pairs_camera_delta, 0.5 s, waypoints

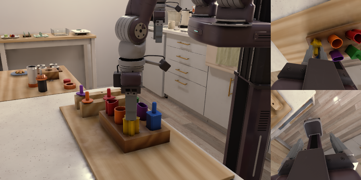R 102 -237 1177, -1 95 33, -2 -33 95, 94. L -11 63 700, -1 95 33, 1 -33 95, 24. Base. Camera 397, 1 -95 -32

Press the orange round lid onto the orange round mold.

R: position x=+0 y=+0 z=+0 rotation rx=-0.1 ry=+0.0 rz=+0.1 | L: position x=-11 y=-57 z=-4 | base forward=+0 left=+0 turn_left=+0.0
